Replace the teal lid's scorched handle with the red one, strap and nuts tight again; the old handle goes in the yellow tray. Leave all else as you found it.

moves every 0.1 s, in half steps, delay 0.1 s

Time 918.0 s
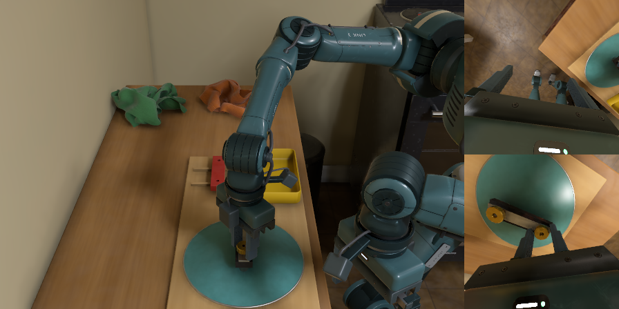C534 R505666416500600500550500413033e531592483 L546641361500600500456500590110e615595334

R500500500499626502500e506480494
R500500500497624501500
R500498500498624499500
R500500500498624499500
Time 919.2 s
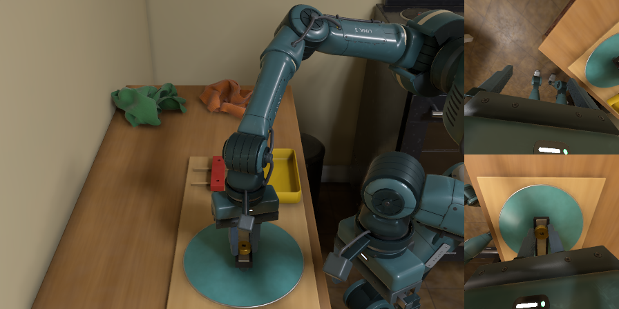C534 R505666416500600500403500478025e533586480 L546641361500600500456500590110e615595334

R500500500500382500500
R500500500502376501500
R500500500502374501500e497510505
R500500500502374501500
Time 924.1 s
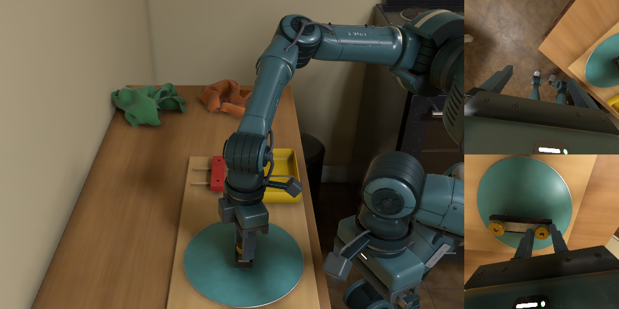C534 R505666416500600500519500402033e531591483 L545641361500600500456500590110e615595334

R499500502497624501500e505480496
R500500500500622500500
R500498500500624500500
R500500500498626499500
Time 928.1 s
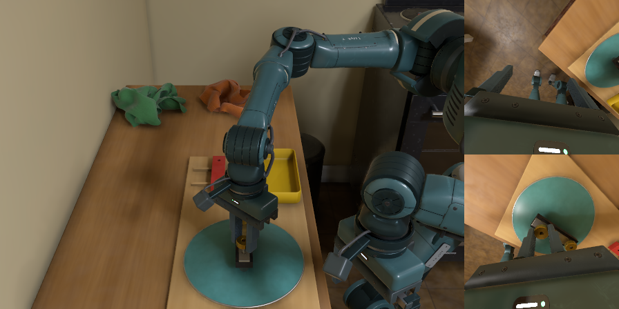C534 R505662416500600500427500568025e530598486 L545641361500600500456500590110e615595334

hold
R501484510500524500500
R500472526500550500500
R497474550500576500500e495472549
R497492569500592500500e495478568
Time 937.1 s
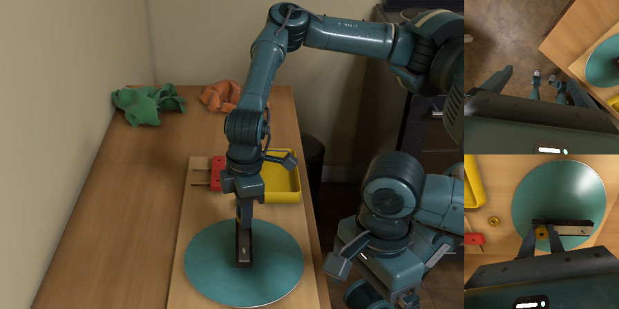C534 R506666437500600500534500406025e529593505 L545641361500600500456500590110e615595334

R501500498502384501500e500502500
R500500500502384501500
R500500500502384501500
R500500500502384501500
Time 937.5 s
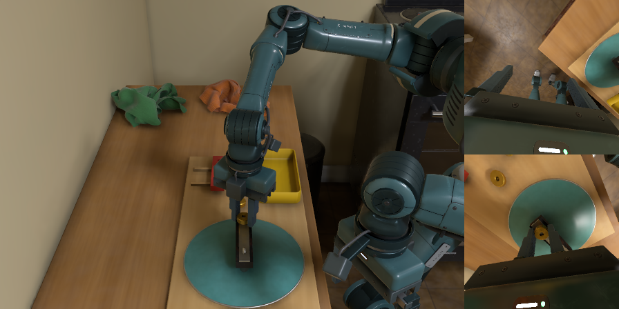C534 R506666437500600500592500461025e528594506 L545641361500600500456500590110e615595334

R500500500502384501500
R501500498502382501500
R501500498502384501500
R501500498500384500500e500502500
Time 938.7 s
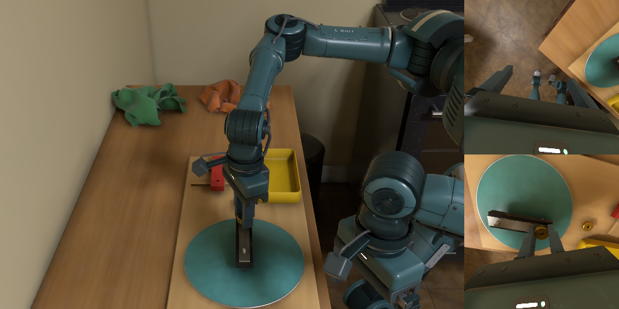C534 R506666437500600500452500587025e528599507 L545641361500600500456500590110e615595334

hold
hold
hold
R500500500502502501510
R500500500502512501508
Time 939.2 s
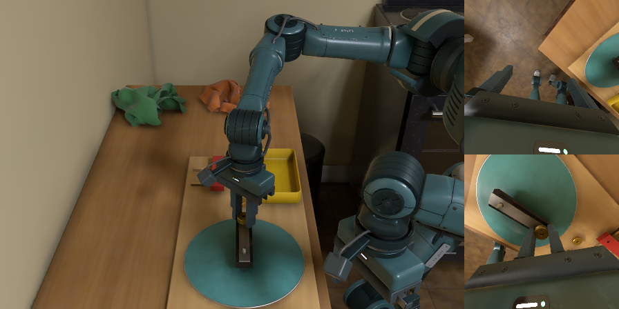C534 R506666437500600499427500568025e528599507 L545641361500600500456500590110e615595334

R500500500500550500500
R500500500500592500500
R500500500500616500500e500492496
R500500500500622500500
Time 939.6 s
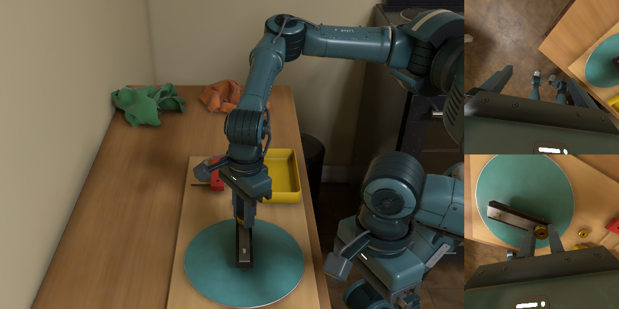C534 R506666437500600500453500588025e528599507 L545641361500600500456500590110e615595334

R500500500500624500500
R500500500500624500500
R500500500498624499500e501490498
R500500500498624499500
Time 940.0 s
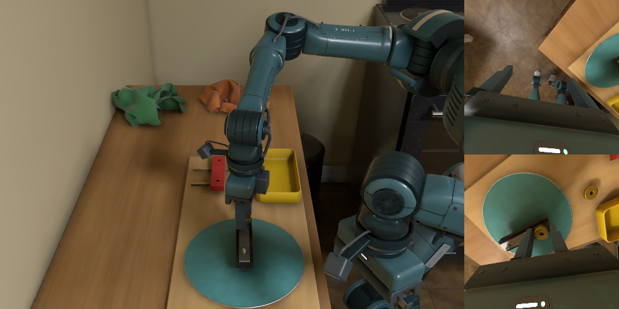C534 R506666437500600501537500593033e528598506 L545641361500600500456500590110e615595334

R500500500500624500500
R500500500500624500500
R500500500499626502500e501488498
R500500500499626502500
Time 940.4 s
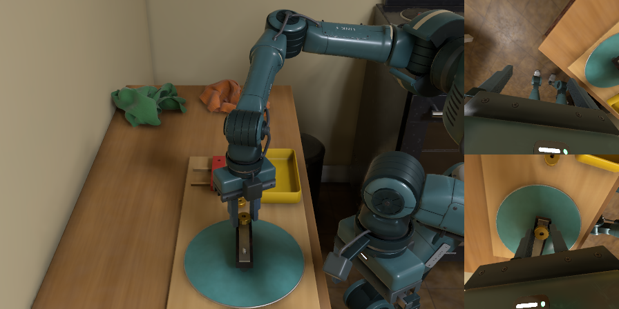C534 R506666437500600500595499531033e528596506 L545641361500600500456500590110e615595334

R500500500500624500500
R500500500498624499500
R500500500498624499500e503486499
R500500500500624500500
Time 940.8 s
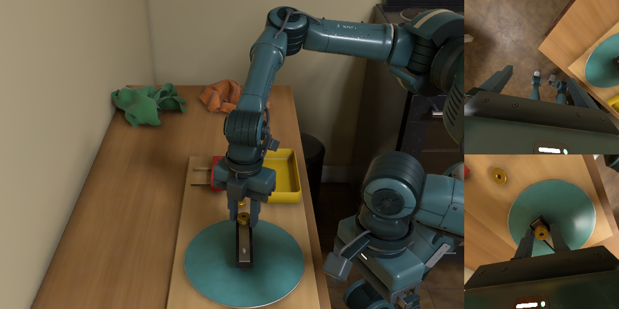C534 R506666437500600500584500446033e528594505 L545641361500600500456500590110e615595334

R500500500500624500500
R500500500500624500500
R499500502500624500500
R500500500499624502500
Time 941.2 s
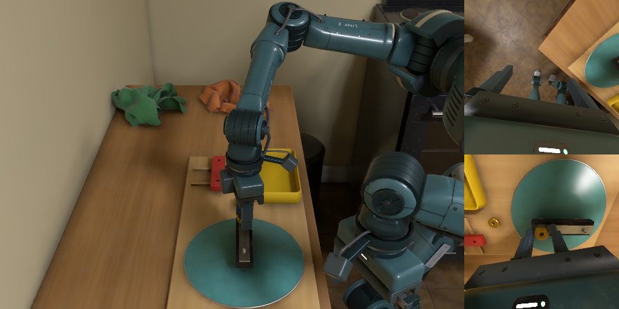C534 R506666437501600500500500400033e529591505 L545641361500600500456500590110e615595334

R500500500499624502500
R500500500500624500500e504480493
R500498500498624499500
R500498500498616499487
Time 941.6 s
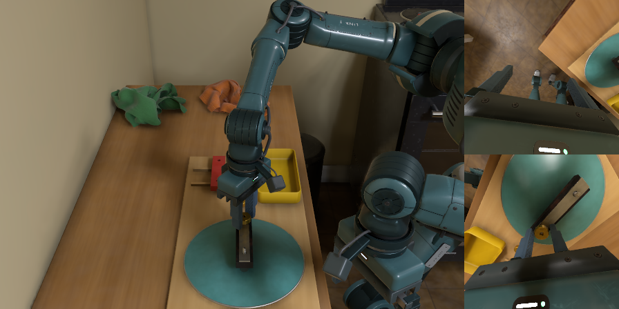C534 R506666437500600500430500429033e529589504 L545641361500600500456500590110e615595334

R500500500500576500500
hold
R500502500500504500500
R500502500500492500500
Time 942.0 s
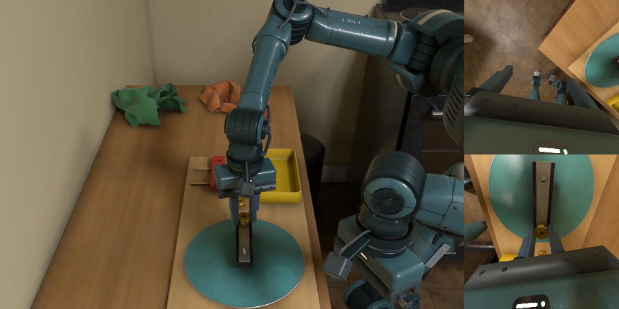C534 R506666437500600500403500476026e530587503 L546641361500600500456500590110e615595334

R500502500500450500494
R500502500500406500500
R500502500500380500500
R500502500502376501500
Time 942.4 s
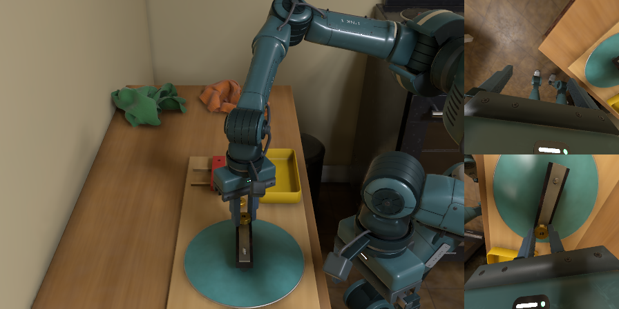C534 R506666437500600500416500446025e529589504 L546641361500600500456500590110e615595334

R500502500502374501500
R500502500503374499500
R500502500503376499500e500504500
R502502501501376498500
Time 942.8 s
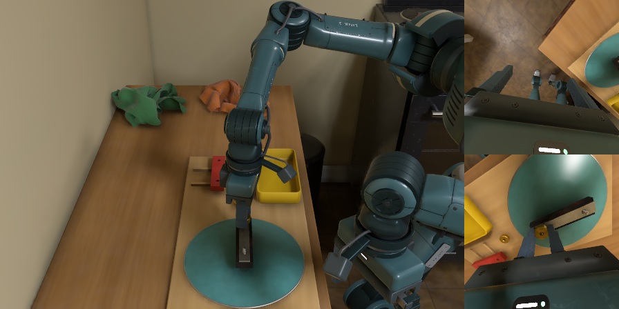C534 R506666437500600500488500401025e529592505 L546641361500600500456500590110e615595334

R502502501500374500500
R502502501502376501500
R502502501502376501500
R502502501503376499500
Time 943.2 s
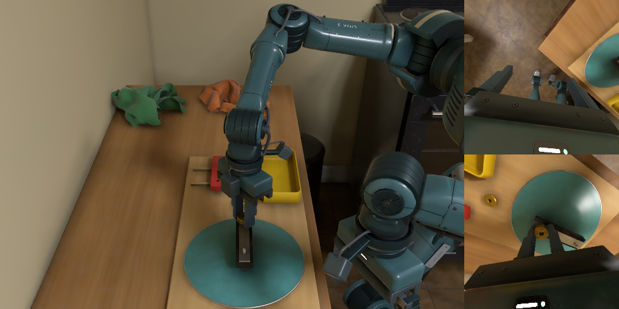C534 R506666437500600500570500428025e529593505 L545641361500600500456500590110e615595334

R502502501503376499500
R502502501502374501500e498506499
R500502500500376500500
R500502500500376500500
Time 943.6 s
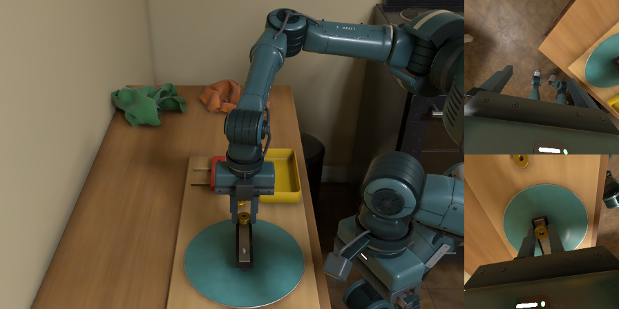C534 R506666437500600500600500509025e528595506 L545641361500600500456500590110e615595334

R500502500502376501500
R500502500502376501500
R500502500502376501500e500502500
R500502500501376498500
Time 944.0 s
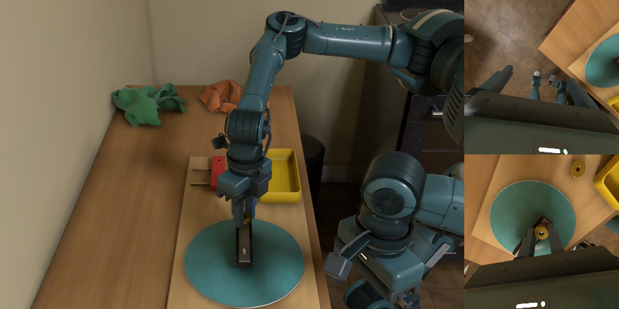C534 R506666437500600500557500582025e528597506 L546641361500600500456500590110e615595334

R500502500503376499500
R500502500502376501500
R500502500502376501500
R500502500500384500500e500500500
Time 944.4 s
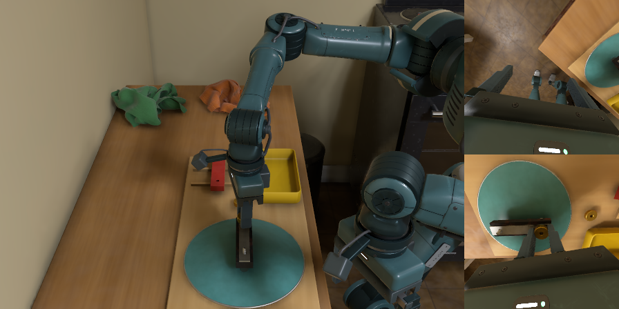C534 R506666437500600500472500596025e528598507 L546641361500600500456500590110e615595334

R500502500500424500500
R500502500502470501500
hold
R501502498500500500500
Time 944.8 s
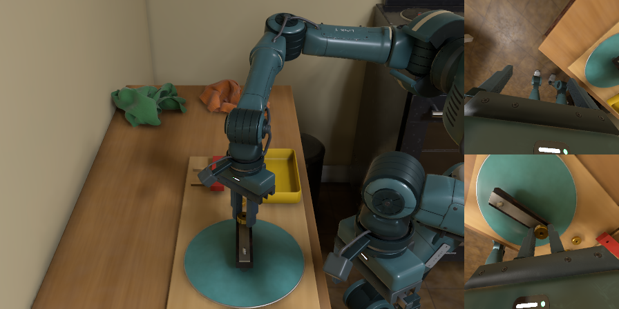C534 R506666437500600500426500567025e528598507 L546641361500600500456500590110e615595334

hold
R500502500500500500510
R500502500500502500508
R500502500500512500500
R498500499500552500500
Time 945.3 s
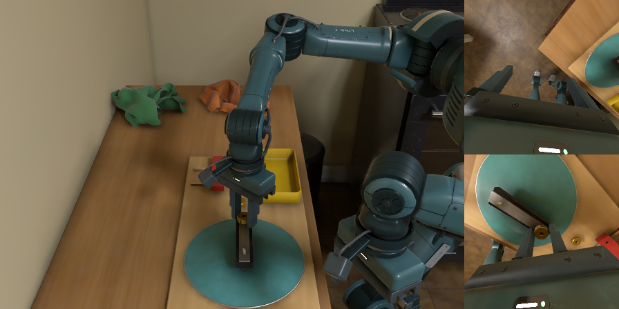C534 R506666437500600500425500567033e528598507 L545641361500600500456500590110e615595334

R498498499500592500500
R500498500500616500500
R500498500500624500500
R500500500500624500500e501490498
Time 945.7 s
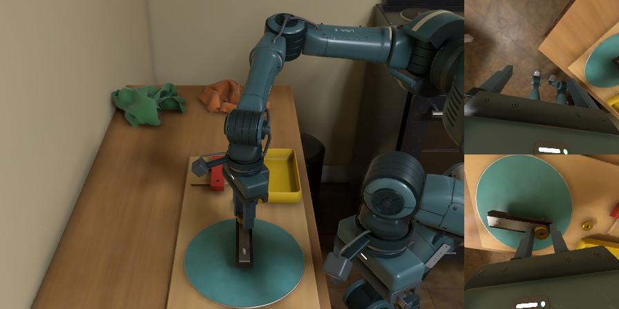C534 R506666437500600500471500596033e528598507 L545641361500600500456500590110e615595334

R500500500499624502500
R501500498499624502500
R500500500498624499500
R500500500498624499500
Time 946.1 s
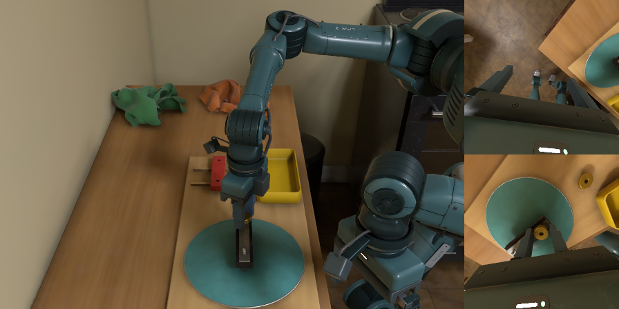C534 R506666437500600501556500583033e528597506 L546641361500600500456500590110e615595334

R500500500499624502500e501490498
R500500500499624502500
R500500500500624500500
R500500500498626499500e502486497
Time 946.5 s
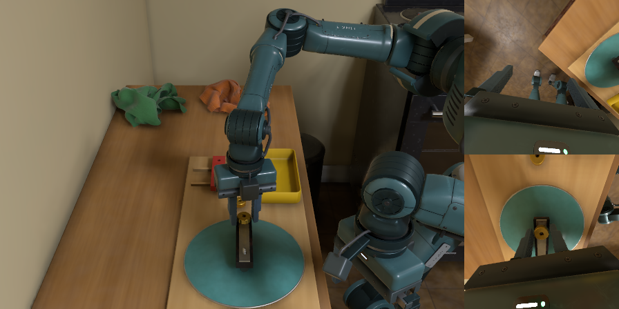C534 R506666437500600500599500510033e528595506 L546641361500600500456500590110e615595334

R500500500498624499500
R500500500499624502500
R499500502500624500500
R500500500500624500500
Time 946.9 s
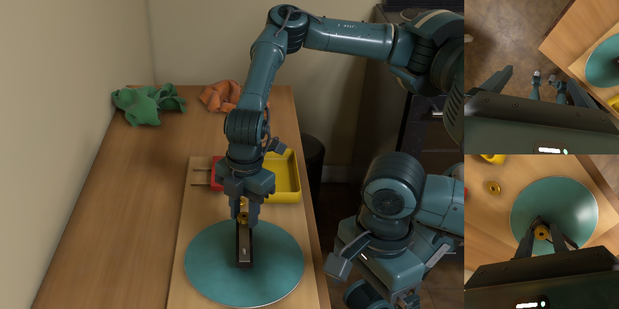C534 R506666437500600500570500429033e529593505 L546641361500600500456500590110e615595334

R500500500500624500500
R500500500500626500500e503484495
R500500500499624502500
R500500500499624502500
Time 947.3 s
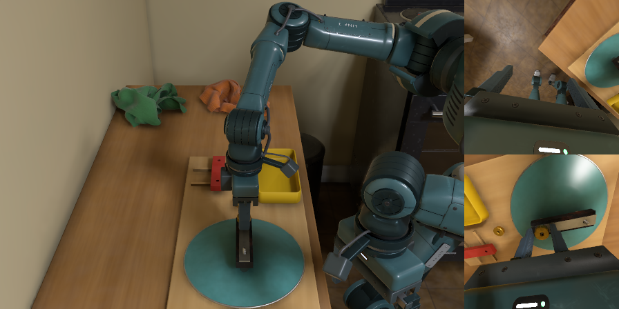C534 R506666437500600500489500401033e529591505 L545641361500600500456500590110e615595334

R500500500498624499500
R500500500498624499500
R498500499500616500487
R500498500500576500500
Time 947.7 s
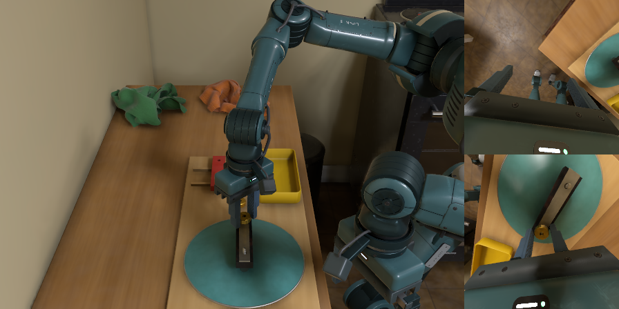C534 R506666437500600500416500445033e529589504 L545641361500600500456500590110e615595334

R500500500500530500500
hold
R500500500500492500500
R500500500500450500494e501498503
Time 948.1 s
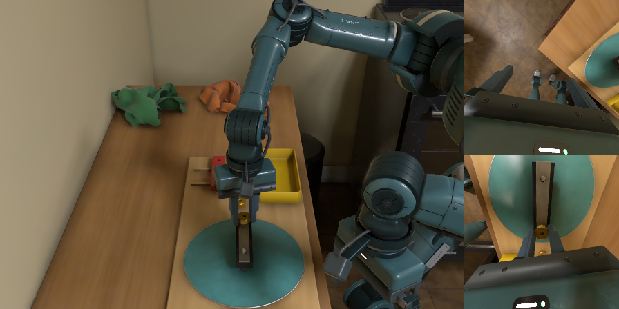C534 R506666437500600500403500476025e529588503 L545641361500600500456500590110e615595334

R500500500500406500500
R500500500500380500500
R500500500500376500500
R500500500500374500500
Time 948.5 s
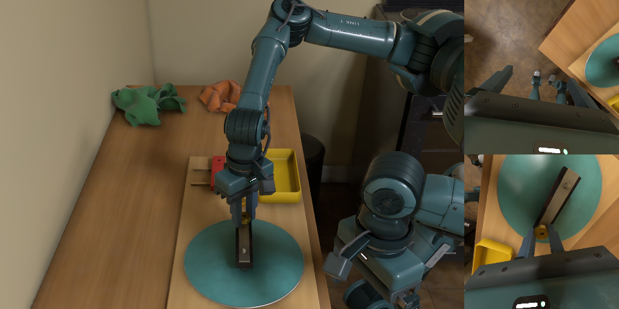C534 R506666437500600500430500429025e529589504 L545641361500600500456500590110e615595334

R502500501502376501500
R502500501502376501500
R502500501503376499500e500504500
R502500501503374499500
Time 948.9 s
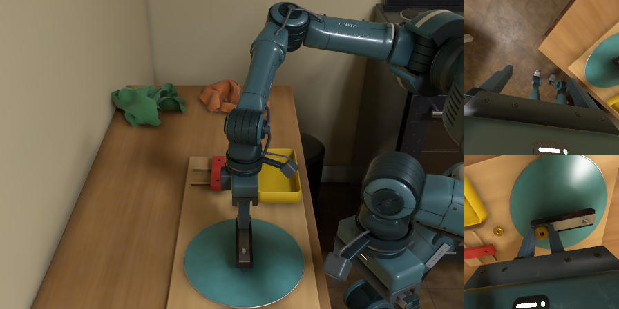C534 R506666437500600499510499401025e529592505 L545641361500600500456500590110e615595334

R502500501503376499500
R500500500502376501500
R500500500500376500500
R500500500502376501500
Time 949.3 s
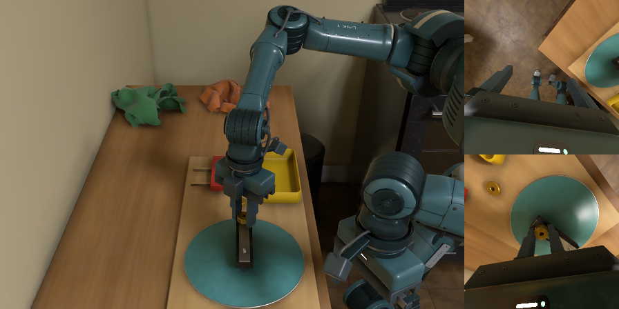C534 R506666437500600500584500445025e528594506 L545641361500600500456500590110e615595334

R500500500502376501500e500500500
R500500500502376501500
R500500500502374501500
R500500500500376500500
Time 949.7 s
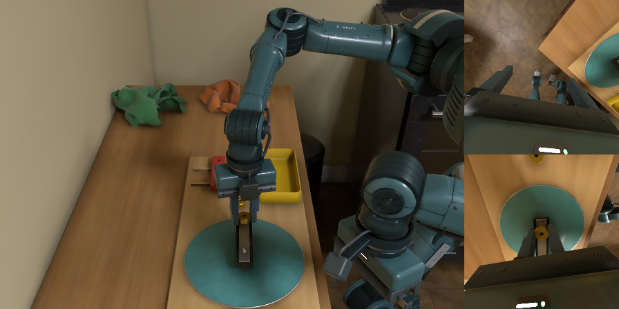C534 R506666437500600500595500531025e528595506 L545641361500600500456500590110e615595334

R500500500500376500500
R500500500502376501500
R500500500502376501500
R500500500502376501500e499500497
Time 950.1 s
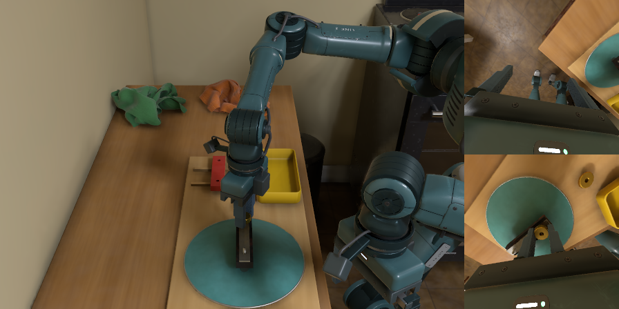C534 R506666437500600500537500593025e528598507 L545641361500600500456500590110e615595334

R500500500503376499500
R500500500503374499500
R500500500502384501500
R500500500500424500500
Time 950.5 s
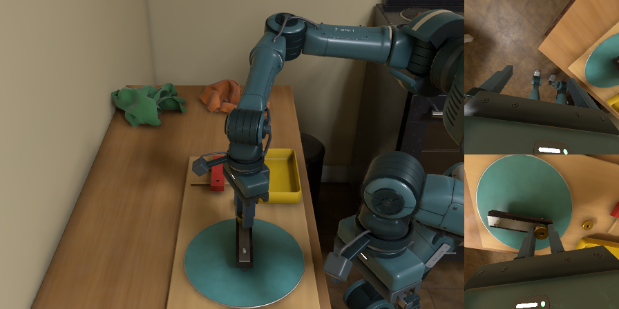C534 R506666437500600500452500587025e528598507 L545641361500600500456500590110e615595334

R500500500500470500500
hold
hold
R498500499500502500510
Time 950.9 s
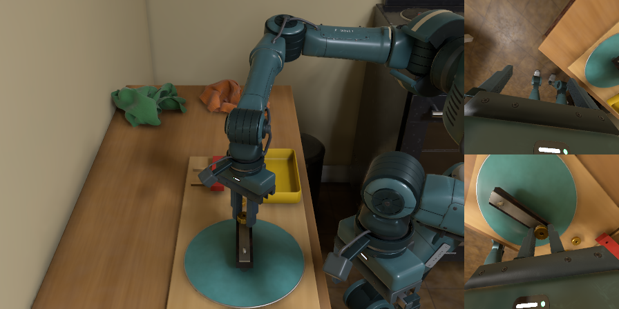C534 R506666437500600500425500566025e528599507 L545641361500600500456500590110e615595334

R498500499500512500508
R500500500500550500500
R502500501500592500500e500488496
R500500500500616500500
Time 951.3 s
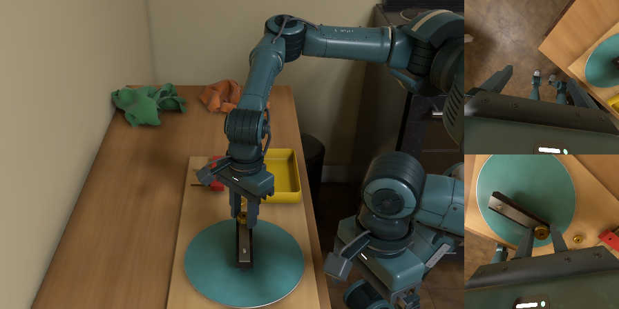C534 R506666437500600500436500577033e528599507 L545641361500600500456500590110e615595334

R500500500500622500500
R500500500500624500500
R500500500500626500500
R500500500498626499500
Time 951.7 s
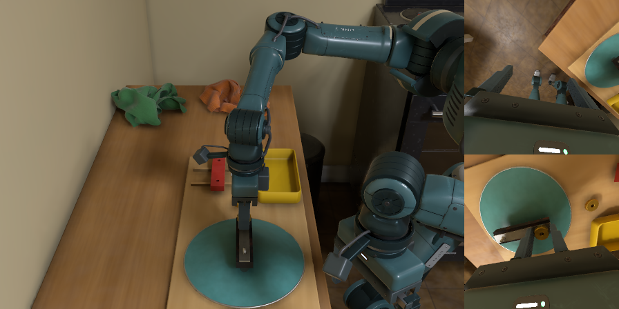C534 R506666437500600500514500599033e528597506 L545641361500600500456500590110e615595334

R500500500498624499500e501490498
R500500500499624502500
R500498500499624502500
R500500500500624500500
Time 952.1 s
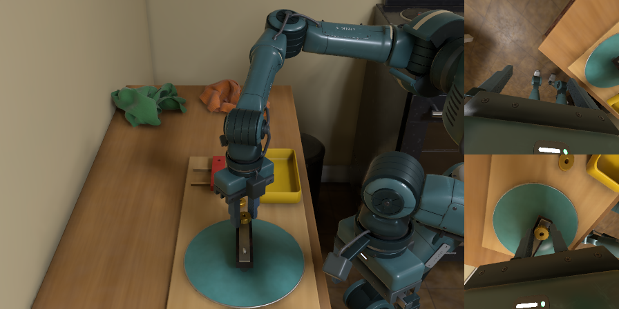C534 R506666437500600500586500551033e528596506 L545641361500600500456500590110e615595334

R500500500498624499500
R500500500500624500500e502486497
R499500502500624500500
R498500499500624500500
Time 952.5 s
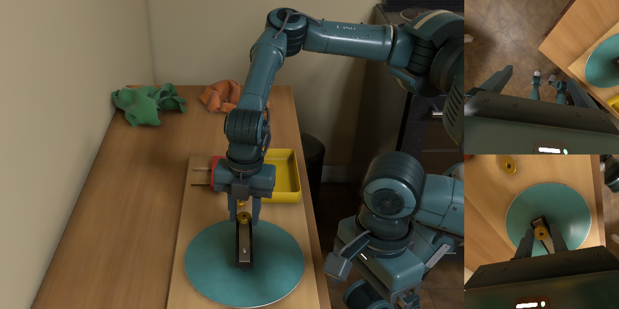C534 R506666437500600500594500466033e528595506 L545641361500600500456500590110e615595334

R500500500500622500500
R500500500499624502500
R500500500499626502500
R500500500497624501500e502484497
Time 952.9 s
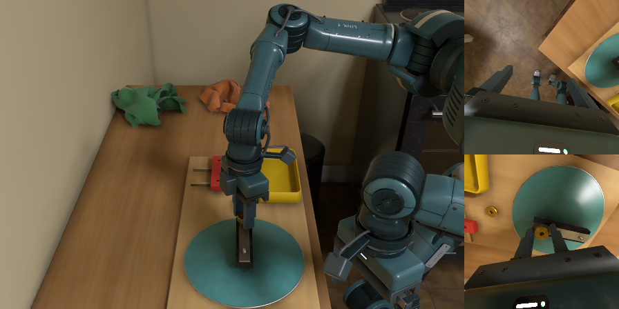C534 R506666437500600500522500403033e529592505 L545641361500600500456500590110e615595334

R500500500498624499500
R500500500500624500500
R500500500500624500500
R500500500500624500500
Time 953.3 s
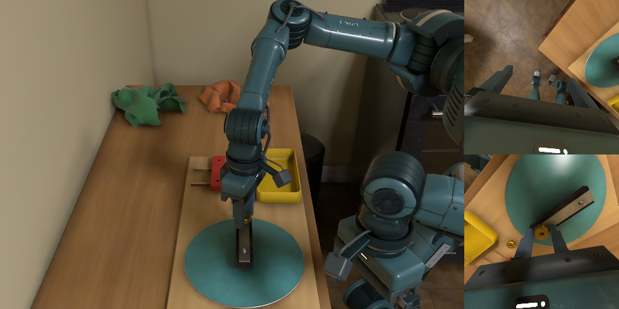C534 R506666437500600500447500415033e529590504 L545641361500600500456500590110e615595334

R500500500498616499487
R500498500500574500500
R500500500500530500500
hold
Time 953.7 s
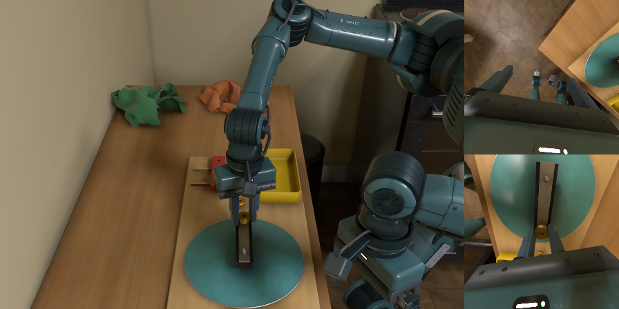C534 R506666437500600500404500474026e529588504 L545641361500600500456500590110e615595334

R500500500500492500500
R500500500500450500494e500498500
R500500500500406500500
R500500500500380500500
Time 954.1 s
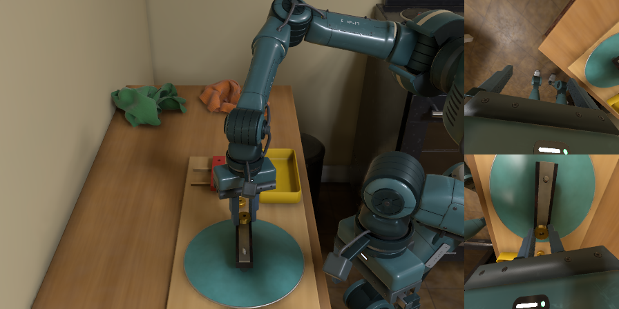C534 R506666437500600500407500464025e529588504 L545641361500600500456500590110e615595334

R500500500500376500500
R500500500502376501500
R502500501502374501500
R502500501502374501500
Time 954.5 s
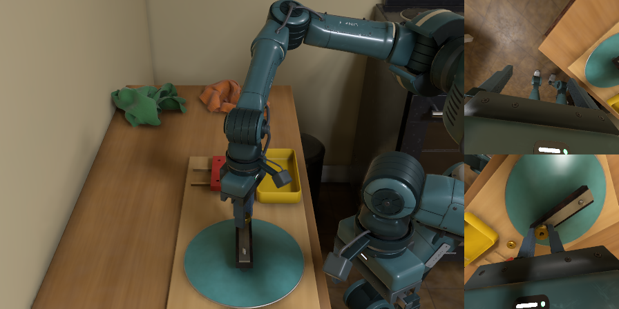C534 R506666437500600500466500406025e529591505 L545641361500600500456500590110e615595334

R502500501503376499500
R502500501503376499500e500504500
R500500500501374498500
R500500500502374501500
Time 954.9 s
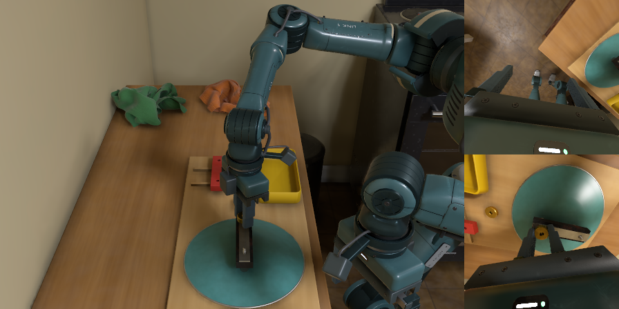C534 R506666437500600500552500414025e528593505 L545641361500600500456500590110e615595334

R500500500502376501500
R500500500500376500500
R500500500502374501500
R500500500502374501500e500502500
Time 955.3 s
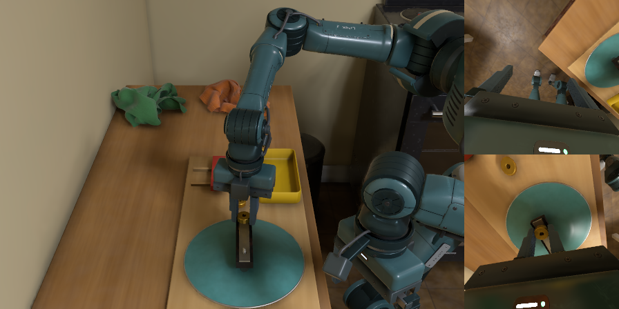C534 R506666437500600500599500486025e528595506 L545641361500600500456500590110e615595334

R500500500502376501500
R500500500502376501500
R500500500500374500500
R500500500500376500500
